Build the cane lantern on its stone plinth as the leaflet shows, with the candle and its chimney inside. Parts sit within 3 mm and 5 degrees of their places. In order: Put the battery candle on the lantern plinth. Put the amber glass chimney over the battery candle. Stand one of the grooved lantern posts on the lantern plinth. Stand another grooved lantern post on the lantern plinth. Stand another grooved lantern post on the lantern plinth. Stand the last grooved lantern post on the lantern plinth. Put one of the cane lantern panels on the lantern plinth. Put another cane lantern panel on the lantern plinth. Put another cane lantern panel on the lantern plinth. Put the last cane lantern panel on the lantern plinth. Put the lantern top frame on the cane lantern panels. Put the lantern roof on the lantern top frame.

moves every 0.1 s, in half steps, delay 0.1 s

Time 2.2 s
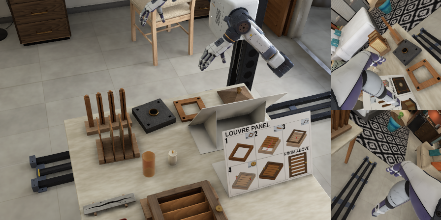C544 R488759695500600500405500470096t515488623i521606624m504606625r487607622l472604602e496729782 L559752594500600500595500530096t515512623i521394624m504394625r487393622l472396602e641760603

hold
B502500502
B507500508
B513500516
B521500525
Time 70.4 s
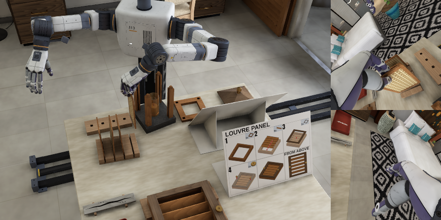C544 R378747550500600500479500402096t515488623i521606624m504606625r487607622l472604602e355736643 L468755552494600498594506532000t515460624i524445625m506445625r490458556l478458551e565730596

L522430577500488502500e538458536
L522434577500488502500
L522438577500486502500
L522444575500488500500
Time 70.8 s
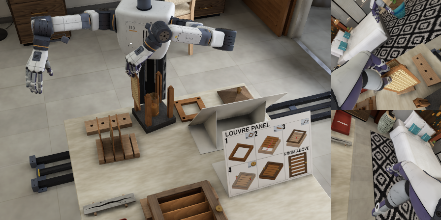C544 R378747550500600500479500402096t515488623i521606624m504606625r487607622l472604602e355736643 L473740569493600496591508542000t515460624i524445625m506445625r490457556l478458551e572722603

L520452571500488500500
L517464565502490500500
L513492549502492502500e521488523
L510514532500494500500
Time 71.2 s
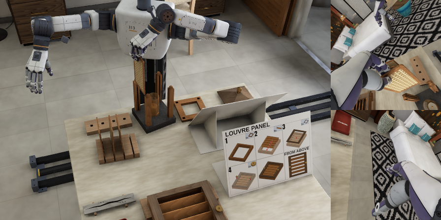C544 R378747550500600500479500402096t515488623i521606624m504606625r487607622l472604602e355736643 L476733581493600496587508548000t515460624i524445625m506445625r490457556l478458551e577718608

L505520514
hold
hold
hold
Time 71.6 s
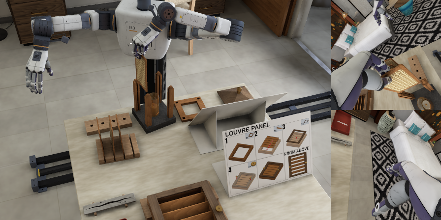C544 R378747550500600500479500402096t515488623i521606624m504606625r487607622l472604602e355736643 L477735584493600495586509550000t515460624i524445625m506445625r490457556l478458551e578719609

hold
L502500500502500500500
L502502500502498500500
L500516500
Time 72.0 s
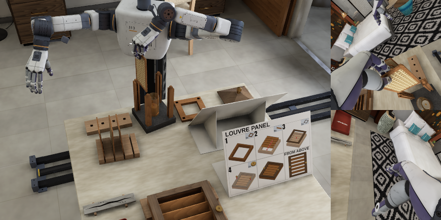C544 R378747550500600500479500402096t515488623i521606624m504606625r487607622l472604602e355736643 L477736584493600496586508550000t515460624i524445625m506445625r490457556l478458551e578719609

L500528502
L500522500
hold
L500500500
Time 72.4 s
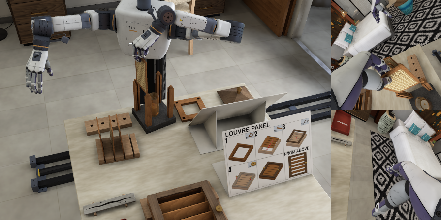C544 R378747550500600500479500402096t515488623i521606624m504606625r487607622l472604602e355736643 L477739584493600496586508550000t515460624i524445625m506445625r490457556l478458551e579720609

hold
hold
L500508500
L500514500
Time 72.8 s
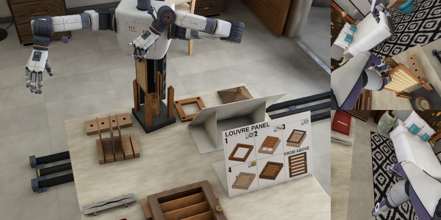C544 R378747550500600500479500402096t515488623i521606624m504606625r487607622l472604602e355736643 L477740584493600496586508550000t515460624i524445625m506445625r490457556l478458551e579720609

L500514500
Li497509496
L500500500
hold
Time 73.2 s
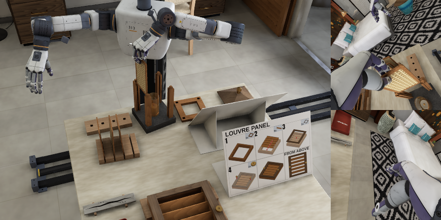C544 R378747550500600500479500402096t515488623i521606624m504606625r487607622l472604602e355736643 L477741584493600496586508550000t515460624i523445625m506445625r490457556l478458551e579721609

hold
L500532500
L500568500e514522499
L500596500e518532499
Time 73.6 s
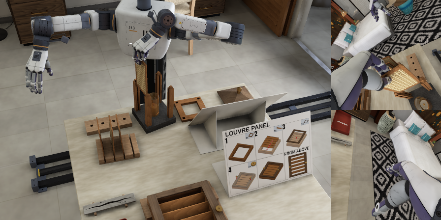C544 R377747550500600500479500402096t515488623i521606624m504606625r487607622l472604602e355736643 L477747584493600496586508550000t515460624i523445625m506445625r490457556l478458551e581723608

L500602500e518536497
L500606500e514542493
L500608500e512542491
L500612500e510542491
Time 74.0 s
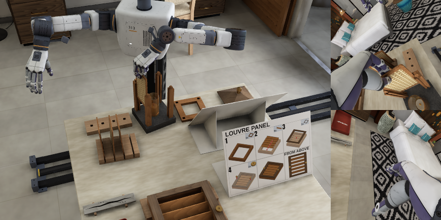C544 R378747550500600500479500402096t515488623i521606624m504606625r487607622l472604602e355736643 L477771584493600496586508550000t515460624i523445625m506445625r490457556l478458551e583731607

L500604502
L500584502
L500562500
L500534500
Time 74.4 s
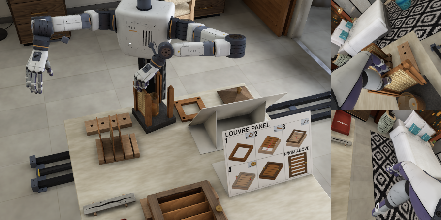C544 R378747550500600500479500402096t515488623i521606624m504606625r487607622l472604602e355736643 L477786584493600496586508550000t515460624i523445625m506445625r490457556l478458551e584738606

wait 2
Lt502488496i499507498m500506498
Lt501496499i500502499m500502499
Lt500501500i500499500m500499500
L500500500t500503500i500497500m500497500
Lt500504500i500495500m500495500
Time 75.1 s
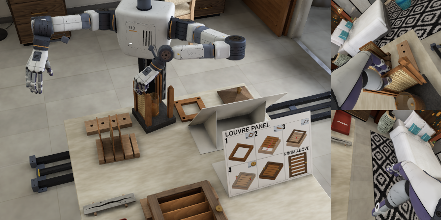C544 R378747550500600500479500402096t515488623i521606624m504606625r487607622l472604602e355736643 L477787584493600496586508550003t515462625i523444625m506444625r490457556l478458551e584739606

hold
Lt500504500i500498500m500498500r500502502l500501502
Lr500501504l500501503
Li501500500r500502507l501503504
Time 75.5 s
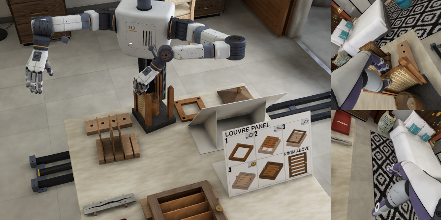C544 R378747550500600500479500402096t515488623i521606624m504606625r487607622l472604602e355736643 L477787584493600496586508550012t514466624i523440625m506440625r490458558l478459552e584739606

L500498500l501501505
L500492500r500500504
L500466500i500499500r500500502l500500503
L500442496r500500502
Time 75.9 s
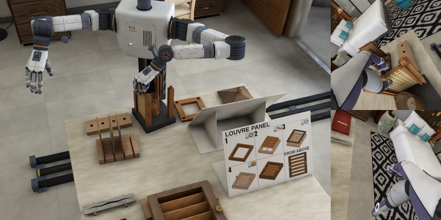C544 R378747550500600500479500402096t515488623i521606624m504606625r487607622l472604602e355736643 L477786584493600496586508550013t515467624i524440625m506440625r490459563l478460557e584738606

L491434482500504500500l500500502
L480446465500506498500m500499500r500500502e477470489
L467466438500510498500l501500501
L460488420500512498500r500501501
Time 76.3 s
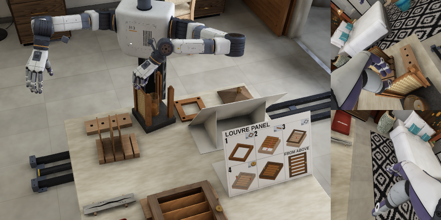C544 R378747550500600500479500402096t515488623i521606624m504606625r487607622l472604602e355736643 L475775580493600496587508548013t515467624i524439625m506439625r490459566l478461559e580733604

L455502408502514498500
L453508408502516498500
L458510418500514500500
L462512426500512500500t500501500i500499500m500499500e442512469
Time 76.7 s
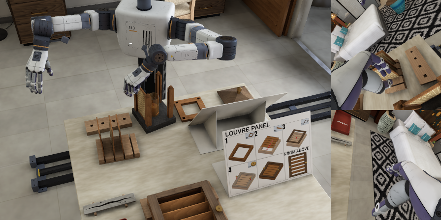C544 R378747550500600500479500402096t515488623i521606624m504606625r487607622l472604602e355736643 L465775562495600498592505539013t515467624i524439625m506439625r490460566l479461559e567736595

L462514422500512498500
L458516416500514498500
L458524416498514498500
L460530426498512500500t501501500
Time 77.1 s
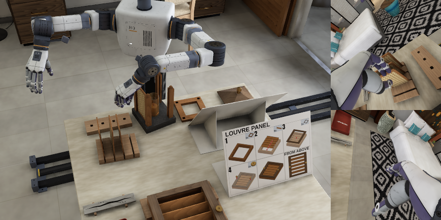C544 R378747550500600500479500402096t515488623i521606624m504606625r487607622l472604602e355736643 L457778546496600499595504530015t514468624i524438625m506438625r490460566l479461559e553740589

L471538443498508500500
L482540463500506500500e459518488
L491530480e480510495
Le494506498
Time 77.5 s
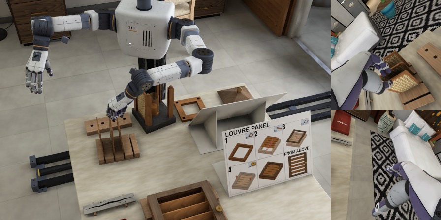C544 R378747550500600500479500402096t515488623i521606624m504606625r487607622l472604602e355736643 L452785536496600500597504524016t515469624i524438625m506438625r490460566l479461559e544745586

hold
hold
hold
L502520500t500499500
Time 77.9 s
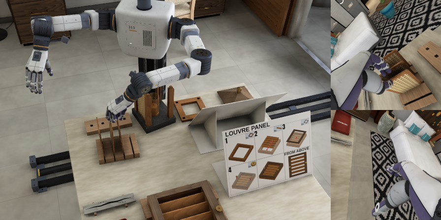C544 R378747550500600500479500402096t515488623i521606624m504606625r487607622l472604602e355736643 L452786536496600500597504524016t515469624i524438625m506438625r490460566l479461559e544745586

L502540500t500495500i500505500m500505500
L502548500500500498500
L502538500t500495500i500505500m500505500
L500522500t500495500i500505500m500505500
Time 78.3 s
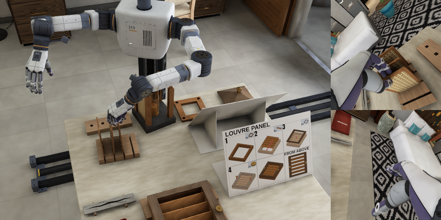C544 R378747550500600500479500402096t515488623i521606624m504606625r487607622l472604602e355736643 L452793536497600499597503524008t515465625i524442625m506442625r490460566l479461559e545749586

Lt500495500i500505500m500505500
Lt500497500i500506500m500505500
Lt500495498i499502499m500501499
Lt501488495i498504497m500503497r500499498l500500498
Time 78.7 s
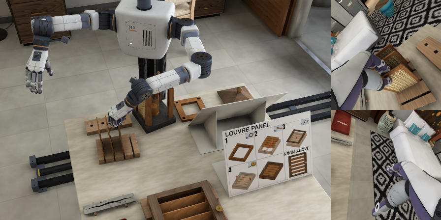C544 R378747550500600500479500402096t515488623i521606624m504606625r487607622l472604602e355736643 L452794536497600499597503524002t515463625i524446626m506446626r490460566l479461559e545750586

Lt502482493i498506497m500506496r500500497
Lt502483493i498508496m500508496r500500497l501500497
L500482500t502484494r500500497
L500454500m499508496r500500497l501499498e500472504
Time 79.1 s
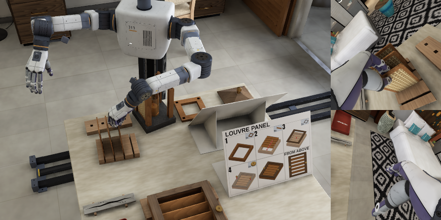C544 R378747550500600500479500402096t515488623i521606624m504606625r487607622l472604602e355736643 L452795536497600499597503524000t515460624i523445625m507445625r490460563l479461557e545749586

L500428500r500500497l500500498
L500418502r500500497l500500498
L502418504
L504416504500498500500r500499497l500499498
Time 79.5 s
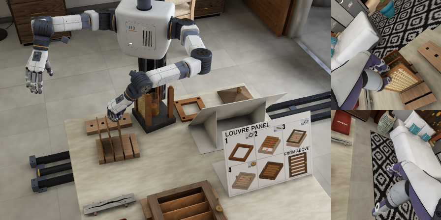C544 R378747550500600500479500402096t515488623i521606624m504606625r487607622l472604602e355736643 L452781536497600499597503524000t515460624i523445625m507445625r490460560l479461554e544742587

L506414506e501456510
L509414510e499454510
L511412515r500499498l500499498e501452512
L513412519500498500500
